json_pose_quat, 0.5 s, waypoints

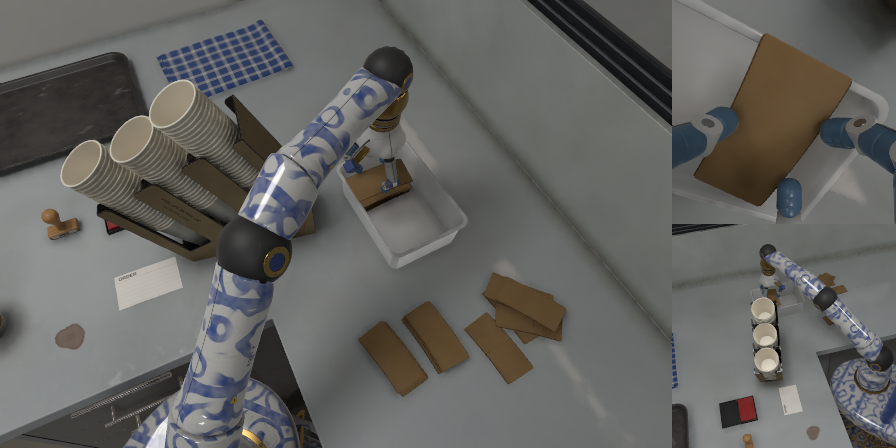R 647 -73 128, 4 4 -100, 71 70 6, 57, tips 0 -42 146, 27 20 145, -27 20 145. Base. Camera 114 -208 831, 48 20 -86, 35 -94 -3
{"arm": {"position": [0.647, -0.073, 0.128], "rotation": [0.014, 0.388, 0.921, 0.025], "gripper": 0.057, "thumb": [0.000, -0.042, 0.146], "index": [0.027, 0.020, 0.145], "middle": [-0.027, 0.020, 0.145]}, "base": [0.000, 0.000, 0.000]}

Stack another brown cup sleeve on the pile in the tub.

{"arm": {"position": [0.661, -0.070, 0.125], "rotation": [0.022, 0.363, 0.931, 0.040], "gripper": 0.043, "thumb": [0.000, -0.032, 0.144], "index": [0.024, 0.014, 0.144], "middle": [-0.023, 0.013, 0.143]}, "base": [0.000, 0.000, -0.001]}
